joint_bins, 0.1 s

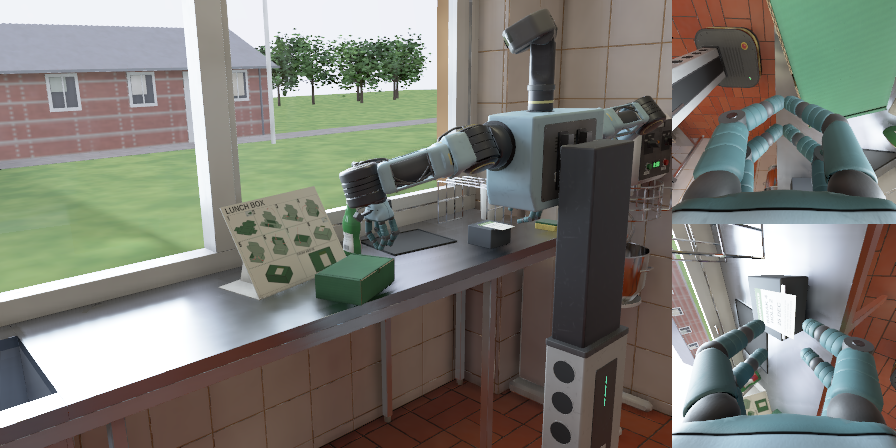R joints 56 109 -98 124 6 -16 -99, 405 -452 1065, 72 0 -69, -69 0 -72, 38, tips 18 -27 131, 19 27 131, -19 27 131, -19 -27 131. L joints 60 62 -71 116 80 -80 -128, 420 203 1083, 0 -17 -98, 100 2 0, 0, tips 18 6 130, 19 -6 131, -19 -8 131, -19 5 131. Torso joints 897. Base. Camera -804 1356 1553, 76 -61 -24, -63 -78 -4

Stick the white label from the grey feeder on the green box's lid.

171 134 83 121 81 130 158 88 128 128 128 128 128 128 128 128 128 128 128 128 128 128 128 128 128 128 128 0 128 128 128 128 128 128 128 128 128 128 128 128 128 128 128 128
